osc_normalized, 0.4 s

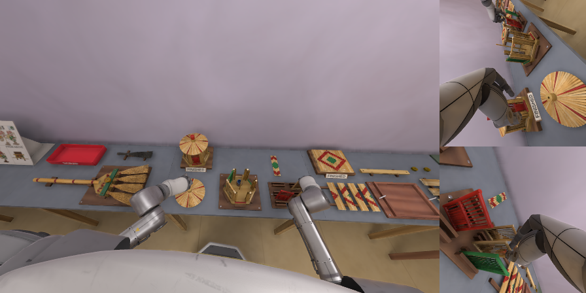R 493 -401 126, 11 -57 -82, 98 19 0, 0, tips 17 39 134, 17 62 136, 7 47 80, -11 43 71. L 420 240 185, 61 27 -74, -40 92 0, 25, tips 14 -22 134, 16 -80 135, 7 -47 80, -11 -43 71. Base. Camera 128 11 856, 63 9 -78, 14 -99 0

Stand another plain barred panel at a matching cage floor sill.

[-0.006, -0.003, 0.025, 0.000, 0.000, 0.000, 1.00, 0.003, 0.040, -0.016, 0.007, -0.042, -0.017, 0.001, 0.000, -0.014, 0.000, 0.000, -0.009, 0.000, 0.000, 0.000, 0.000, 0.000, 0.000, 0.52, 0.000, 0.000, 0.000, 0.000, 0.000, 0.000, 0.000, 0.000, 0.000, 0.000, 0.000, 0.000, 0.000, 0.000, 0.000]
